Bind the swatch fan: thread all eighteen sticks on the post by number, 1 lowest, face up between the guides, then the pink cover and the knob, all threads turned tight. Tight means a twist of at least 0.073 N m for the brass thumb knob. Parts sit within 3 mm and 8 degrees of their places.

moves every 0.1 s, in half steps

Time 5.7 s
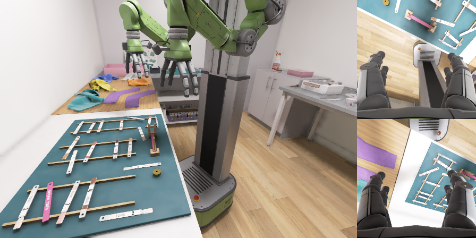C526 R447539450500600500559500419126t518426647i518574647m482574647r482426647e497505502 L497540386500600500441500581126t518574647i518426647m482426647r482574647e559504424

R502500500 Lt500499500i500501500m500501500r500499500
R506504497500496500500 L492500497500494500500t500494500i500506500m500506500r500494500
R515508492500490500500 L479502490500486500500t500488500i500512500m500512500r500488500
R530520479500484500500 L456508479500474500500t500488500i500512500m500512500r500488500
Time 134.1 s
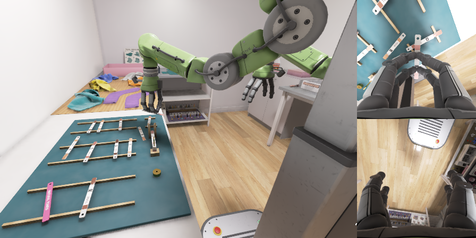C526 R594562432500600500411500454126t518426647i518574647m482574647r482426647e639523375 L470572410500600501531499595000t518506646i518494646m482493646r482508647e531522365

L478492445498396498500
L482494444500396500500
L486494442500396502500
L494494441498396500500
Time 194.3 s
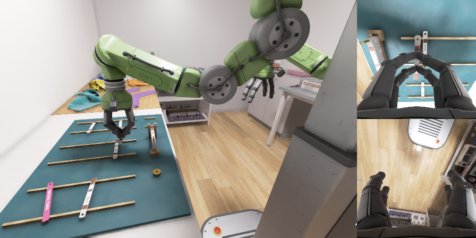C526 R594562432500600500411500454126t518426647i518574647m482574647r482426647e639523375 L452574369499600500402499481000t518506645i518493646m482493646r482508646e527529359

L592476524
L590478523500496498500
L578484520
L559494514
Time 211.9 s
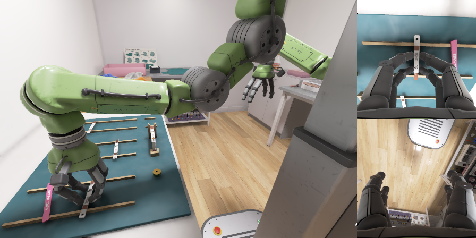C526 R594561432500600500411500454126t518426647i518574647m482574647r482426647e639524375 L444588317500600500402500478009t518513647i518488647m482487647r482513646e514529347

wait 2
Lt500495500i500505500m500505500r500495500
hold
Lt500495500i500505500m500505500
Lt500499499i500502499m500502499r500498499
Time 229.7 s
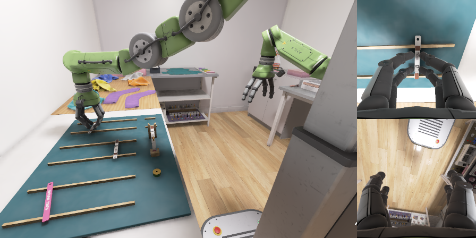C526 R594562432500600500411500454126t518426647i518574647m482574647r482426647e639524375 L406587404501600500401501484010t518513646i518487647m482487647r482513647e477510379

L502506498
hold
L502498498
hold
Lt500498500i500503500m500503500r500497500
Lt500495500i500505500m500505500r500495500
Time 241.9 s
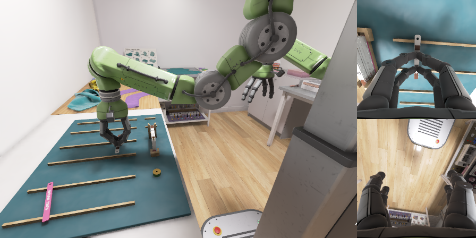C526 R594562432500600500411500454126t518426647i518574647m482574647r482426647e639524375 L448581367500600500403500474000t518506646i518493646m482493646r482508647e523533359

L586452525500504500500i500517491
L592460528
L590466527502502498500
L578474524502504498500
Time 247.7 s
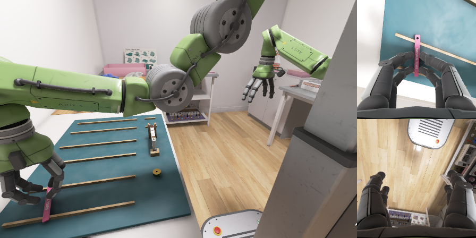C526 R594561432500600500411500454126t518426647i518574647m482574647r482426647e639524375 L420584314500600500586500551009t518512647i518488647m482487647r482513646e493527340

L504508500
L502504500
L502502500
hold
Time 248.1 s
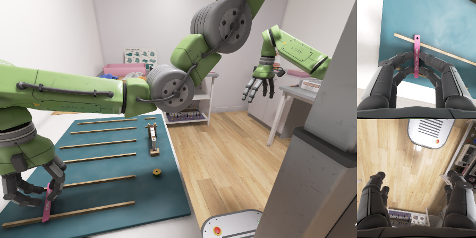C526 R594561432500600500411500454126t518426647i518574647m482574647r482426647e639524375 L421585314500600500586500551009t518512647i518488647m482487647r482513646e493528340

hold
hold
L502504500500498500500
L502512500
L502514500
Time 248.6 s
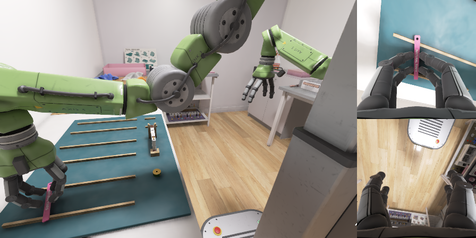C526 R594561432500600500411500454126t518426647i518574647m482574647r482426647e639524375 L421587314500600500585500552009t518512647i518488647m482487647r482513646e493528340

L502510500
L502504500
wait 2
Lt500497500i500503500m500503500r500498500
Lt500495500i500505500m500505500r500495500
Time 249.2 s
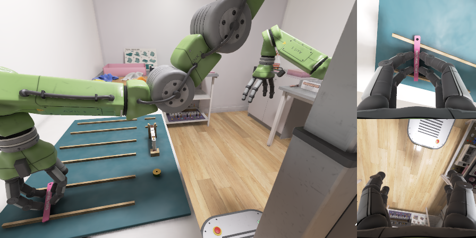C526 R594561432500600500411500454126t518426647i518574647m482574647r482426647e639524375 L421588314500600500585500552008t518512647i518488647m482487647r482512646e493528340

Lt500495500i500505500m500505500
Lt500500499i500501500m500505500r500495500
Lt500496498i500505498m500505498r500496498
Lt500493497i500510495m500509496r500492496
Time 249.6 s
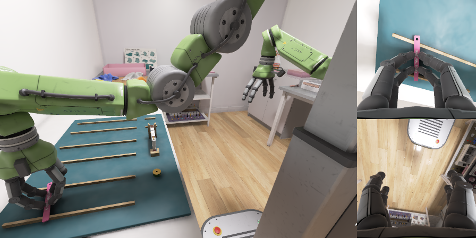C526 R594561432500600500411500454126t518426647i518574647m482574647r482426647e639524375 L421588314500600500585500552004t518510646i518490647m482490647r482510647e493528340

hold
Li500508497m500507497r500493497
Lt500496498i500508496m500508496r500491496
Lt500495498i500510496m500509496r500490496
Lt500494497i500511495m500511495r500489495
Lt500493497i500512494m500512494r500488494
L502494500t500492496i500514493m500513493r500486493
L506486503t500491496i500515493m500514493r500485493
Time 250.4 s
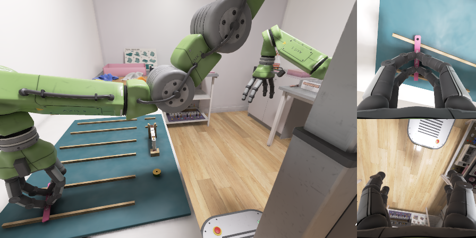C526 R594561432500600500411500454126t518426647i518574647m482574647r482426647e639524375 L421587314500600500585500552000t518506645i518493646m482493646r482508646e493528340

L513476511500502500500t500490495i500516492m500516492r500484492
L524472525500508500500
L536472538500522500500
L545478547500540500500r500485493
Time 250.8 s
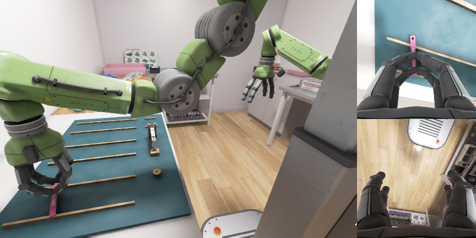C526 R594561432500600500411500454126t518426647i518574647m482574647r482426647e639524375 L425582319500600500589500545000t518505645i518494645m482495645r482506645e498531343

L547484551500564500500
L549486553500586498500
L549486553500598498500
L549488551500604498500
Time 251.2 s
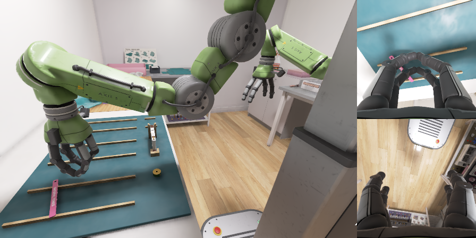C526 R594561432500600500411500454126t518426647i518574647m482574647r482426647e639524375 L436579331499600500599501488000t518505645i518494645m482495645r482506645e508536349

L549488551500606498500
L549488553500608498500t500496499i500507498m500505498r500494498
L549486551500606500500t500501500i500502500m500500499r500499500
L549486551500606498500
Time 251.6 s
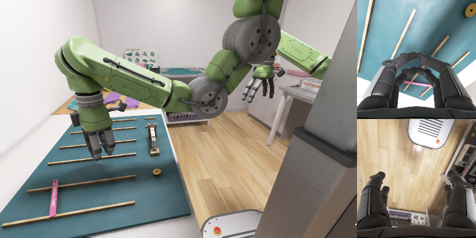C526 R594562432500600500411500454126t518426647i518574647m482574647r482426647e639524375 L446576342499600500560500420000t518506646i518494646m482494645r482506646e518537354

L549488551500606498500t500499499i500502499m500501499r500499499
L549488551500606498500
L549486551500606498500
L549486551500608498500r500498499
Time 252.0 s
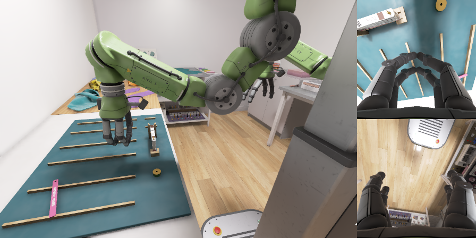C526 R594562432500600500411500454126t518426647i518574647m482574647r482426647e639524375 L456573354500600499484499401000t518507646i518494646m482493645r482507645e529535357

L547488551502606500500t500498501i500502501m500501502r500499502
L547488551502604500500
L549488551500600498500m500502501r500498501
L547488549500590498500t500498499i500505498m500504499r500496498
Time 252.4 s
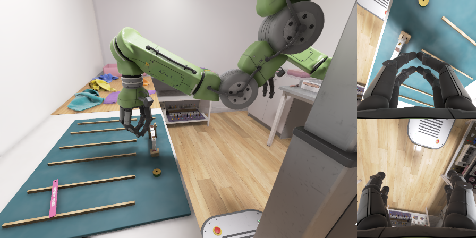C526 R594562432500600500411500454126t518426647i518574647m482574647r482426647e639524375 L466570365500600500419500441000t518507647i518493648m482493647r482507647e539532358

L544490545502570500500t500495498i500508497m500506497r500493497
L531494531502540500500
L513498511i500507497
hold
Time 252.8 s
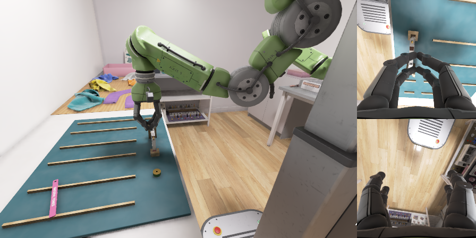C526 R594562432500600500411500454126t518426647i518574647m482574647r482426647e639524375 L473569372500600500404500472000t518506647i518494647m482494646r482506647e544530357

Lt500496498i500506497
L498500498500500500500t500497498i500505497m500504498r500495498
L497498494t500501499i500500499m500500499r500500499
L491498487t500506500i500494500m500495500r500505500
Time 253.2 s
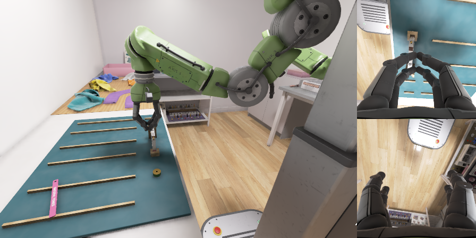C526 R594562432500600500411500454126t518426647i518574647m482574647r482426647e639524375 L472569372500600500404500471000t518507647i518494647m482493646r482506647e544530357

L482502478500498500500t500507500i500492500m500494500r500507500e490492503
L473506467500488500500e481496504
L466506460500470500500i500496500e474504503
L460508456500450500500e466508502
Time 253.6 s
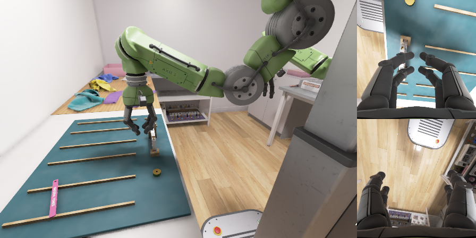C526 R594562432500600500411500454126t518426647i518574647m482574647r482426647e639524375 L467570365500600500408500461011t518514647i518487647m482488646r482512647e540529358

L459508453500428500500t500499500i500501500
L459510451500412502500i500501500
L457508451498402502500
L459508451498398500500
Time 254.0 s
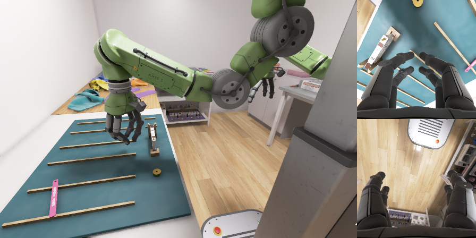C526 R594562432500600500411500454126t518426647i518574647m482574647r482426647e639524375 L457573355500600500448500414009t518513647i518487647m482487646r482513647e531532357

L459508453500396500500
L459510453500396502500
L459508451500396502500
L459508451500396500500
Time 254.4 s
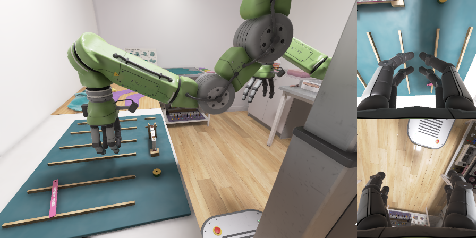C526 R594561432500600500411500454126t518426647i518574647m482574647r482426647e639524375 L448575344500600500524500403009t518513647i518487647m482487646r482513647e520535355

L459508453500396500500
L461508454498396502500
L461508454498396502500
L461506452500396502500
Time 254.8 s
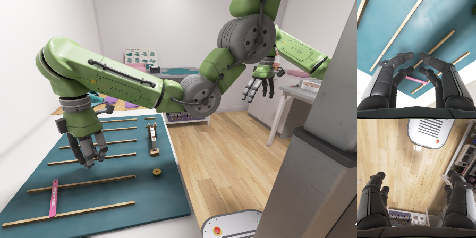C526 R594561432500600500411500454126t518426647i518574647m482574647r482426647e639524375 L438577334501600500586499449009t518513647i518487647m482487646r482513647e510535351

L461506452500396502500
L461508454500398502500
L460508456500404502500
L462508456500418502500
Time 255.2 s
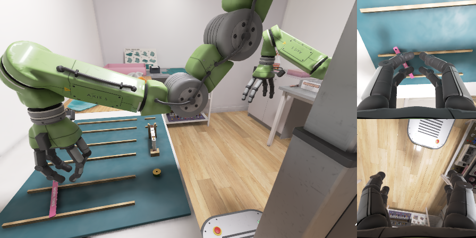C526 R594561432500600500411500454126t518426647i518574647m482574647r482426647e639524375 L429579324500600500598500522009t518513647i518487647m482487646r482513647e501533346

L466510460500440502500
L473512469500460502500
L484512478500480502500
L491510487
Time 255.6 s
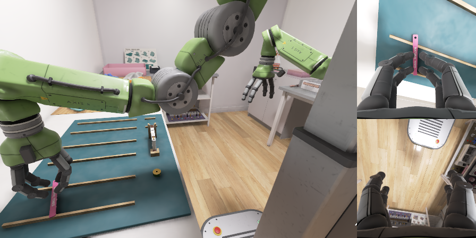C526 R594561432500600500411500454126t518426647i518574647m482574647r482426647e639524375 L423582317500600501585500552009t518513647i518487647m482487646r482513647e495529342

L496510496
L502510500498500500500
L502506500
L502502500
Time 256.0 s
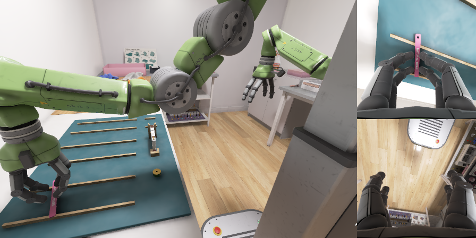C526 R594561432500600500411500454126t518426647i518574647m482574647r482426647e639524375 L422585316500600500585500552009t518513647i518487647m482487646r482513647e495529342

L502500500
hold
hold
L504506500
L504512500
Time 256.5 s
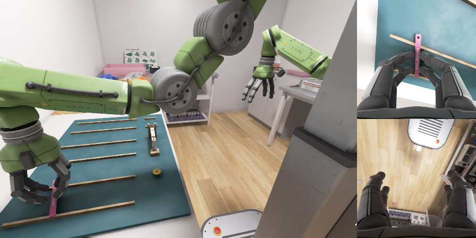C526 R594561432500600500411500454126t518426647i518574647m482574647r482426647e639524375 L423586316500600500585500552009t518513647i518487647m482487646r482513647e495529342

L504514500
L502510500
L502506500
hold
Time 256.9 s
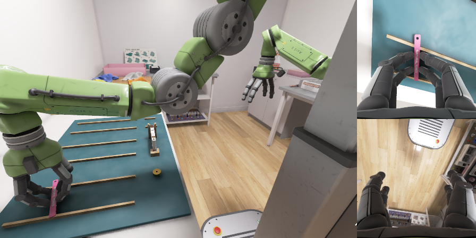C526 R594561432500600500411500454126t518426647i518574647m482574647r482426647e639524375 L423588316500600500585500552009t518513647i518487647m482487646r482513647e495530342

hold
hold
Lt500495500i500505500m500505500r500495500
hold
Lt500497500i500505500r500495500
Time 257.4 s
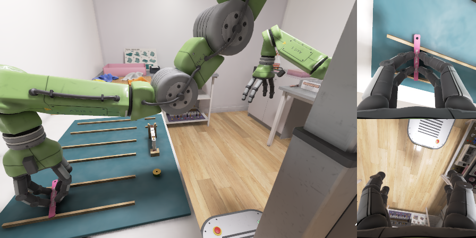C526 R594561432500600500411500454126t518426647i518574647m482574647r482426647e639524375 L423588316500600500585500552005t518511647i518489647m482489647r482511647e495530342

Lt500497498i500505498m500504498r500496498
Lt500494497i500509495m500508496r500491496
Lr500492496
hold
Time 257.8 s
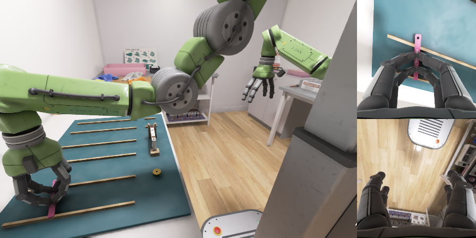C526 R594561432500600500411500454126t518426647i518574647m482574647r482426647e639524375 L423588316500600500585500552000t518506645i518493645m482492645r482508646e495529342

Lt500496499i500507498m500507498r500493497
Li500508497m500508497r500492497
Lt500495498i500510496m500510496r500490496
Li500511495m500511495r500489495
L502500500t500494497i500512494m500512494r500487494
L502492500t500493496i500513493m500513493r500486493
L507482507502502500500t500492496i500515493m500514493r500485493
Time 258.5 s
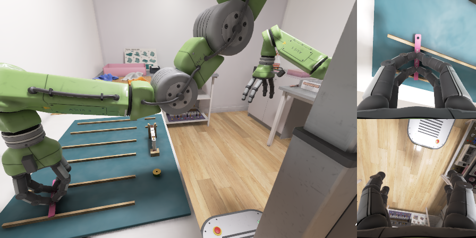C526 R594561432500600500411500454126t518426647i518574647m482574647r482426647e639524375 L423587316500600500585500552000t518506645i518493645m482493645r482508646e495529342

L516472516502504500500t500491496m500515493r500484492
L529472529500514500500
L540476542500530500500
L545480549500552500500i500515492m500515492
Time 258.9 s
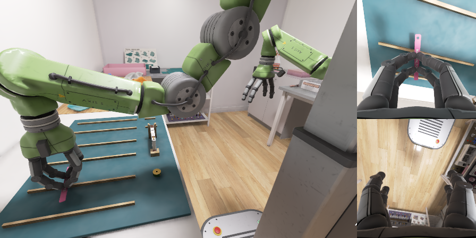C526 R594561432500600500411500454126t518426647i518574647m482574647r482426647e639524375 L429581323500600500593500537000t518506645i518493645m482493646r482508646e501533345

L547484551500576500500
L547486551500592498500
L547488551500600498500
L547488551500606498500
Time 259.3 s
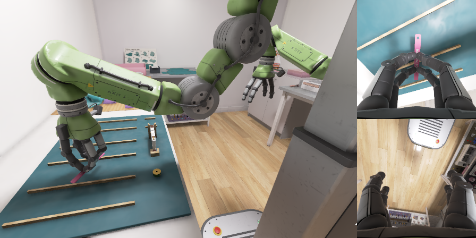C526 R594561432500600500411500454126t518426647i518574647m482574647r482426647e639524375 L439578335500600500595500469000t518506645i518493645m482493646r482508646e510536350

L547486551500606500500
L547486551500606500500
L547486551500606498500
L547488551500606498500
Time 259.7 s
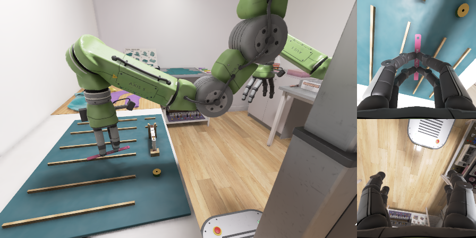C526 R594562432500600500411500454126t518426647i518574647m482574647r482426647e639524375 L449575346500600500544500410000t518506645i518493645m482493646r482508646e521537355

L547488549500606498500
L547486549500606498500
L547486549500606500500
L547488549500606500500
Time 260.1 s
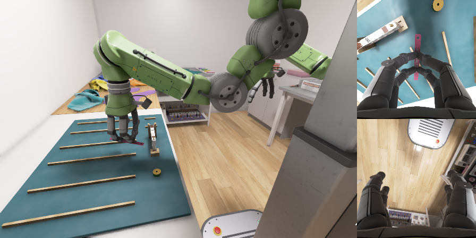C526 R594562432500600500411500454126t518426647i518574647m482574647r482426647e639524375 L459573357500600500466499406000t518506645i518493645m482493646r482508646e531534357

L547488551500606498500
L547486551500602498500
L545486549502596498500
L543488547502580500500
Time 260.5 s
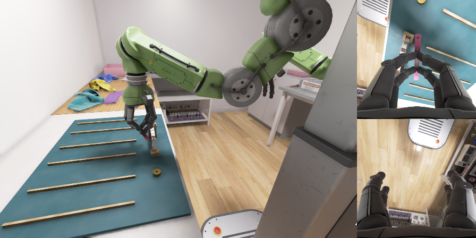C526 R594562432500600500411500454126t518426647i518574647m482574647r482426647e639524375 L469570369500600500411500454000t518506645i518493645m482493646r482508646e540530358

L542492543500558500500
L534498536500536498500
L524504525502518498500
L515508514
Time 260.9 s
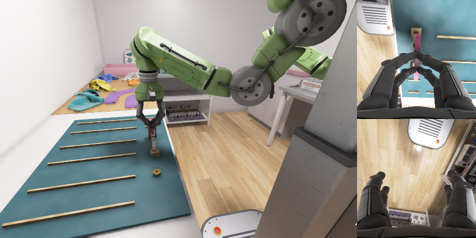C526 R594562432500600500411500454126t518426647i518574647m482574647r482426647e639524375 L475570376500600500403500477000t518506645i518493645m482493645r482508646e546529356

L505508507
L500508502
L500506498
L502504498
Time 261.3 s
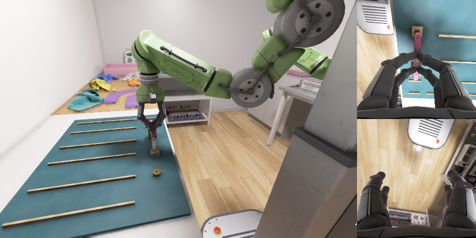C526 R594562432500600500411500454126t518426647i518574647m482574647r482426647e639524375 L475571376500600500403500476000t518506645i518493645m482493645r482508646e546530356

L502504498
hold
hold
hold
L502500500500502500500
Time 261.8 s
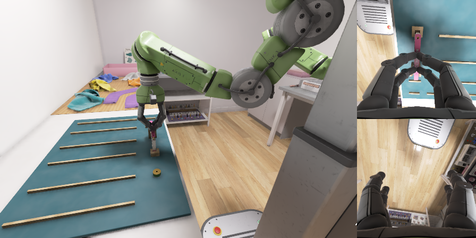C526 R594562432500600500411500454126t518426647i518574647m482574647r482426647e639524375 L475572376500600500403500476000t518506645i518493645m482493645r482508646e546530356

L502502500
L502504500500502500500
hold
L500504498
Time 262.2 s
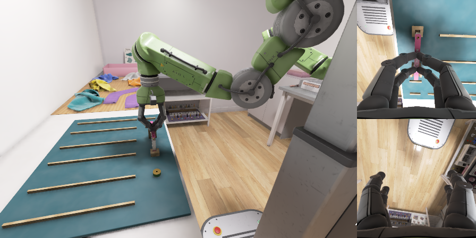C526 R594562432500600500411500454126t518426647i518574647m482574647r482426647e639524375 L476573376501600500403501478000t518506645i518493645m482493645r482508646e546531356

L500508498
L502510498
L502508500
L500506500
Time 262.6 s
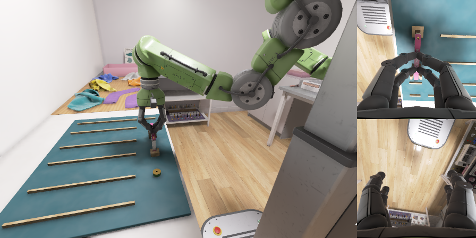C526 R594562432500600500411500454126t518426647i518574647m482574647r482426647e639524375 L476575376501600500403501478000t518506645i518493645m482493645r482508646e547532356

L500506498
L502504498
hold
hold
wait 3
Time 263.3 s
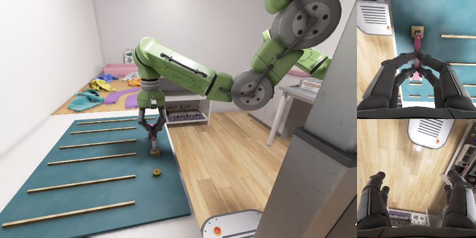C526 R594562432500600500411500454126t518426647i518574647m482574647r482426647e639524375 L476576376501600500403501478000t518506645i518493645m482493645r482508646e547532356

L500500500t500497497i500509495m500508495r500490494
Lt500508500i500495499m500495499r500503499
L502498498t500516501i500484501m500485501r500514500
L502488498t500516502i500482502m500482502r500516501
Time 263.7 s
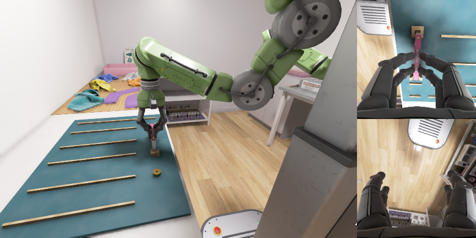C526 R594562432500600500411500454126t518426647i518574647m482574647r482426647e639524375 L476575376501600500403501478014t518516646i518486645m482486645r482514645e547532356

L500472498500494502500m500486502
L501454488500474500500r500507501
L503444474500450500500t500502500i500498500m500498500r500502500
L505470448500424500500
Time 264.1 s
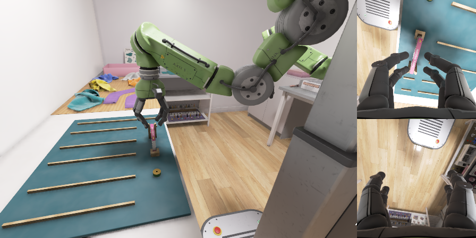C526 R594562432500600500411500454126t518426647i518574647m482574647r482426647e639524375 L476566372500600500412500452031t518524647i518476646m482476646r482524647e547529356

L508504424500406500500
L509526416500398498500
Re500502500 L507538416500396498500e521502510
L507542416498396500500
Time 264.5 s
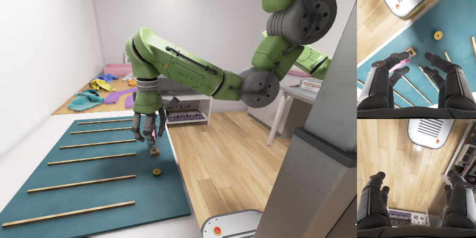C526 R594561432500600500411500454126t518426647i518574647m482574647r482426647e639524375 L478572354500600501470501404031t518524647i518476646m482476646r482524646e551531358

L509542418498396500500
L506540422498402500500
L505538430498410500500
L505534448498438500500
